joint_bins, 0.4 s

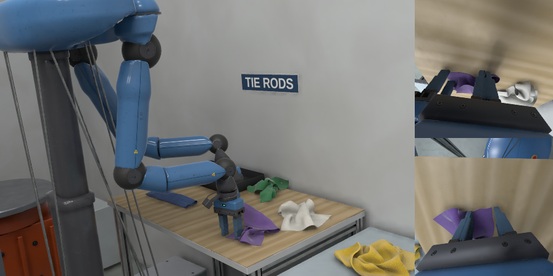R joints 12 -19 106 -1 -87 -24, 308 -269 877, 0 -2 -100, -21 98 -2, 46. L joints -42 17 73 15 -77 -49, 421 -171 929, 0 -34 -94, 100 0 0, 3. Torso joints 845. Base. Camera -632 -1452 1544, 58 78 -22, 79 -61 -9

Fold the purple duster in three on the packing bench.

128 128 125 128 131 128 113 128 128 127 128 128 128 16 128 128 128 128
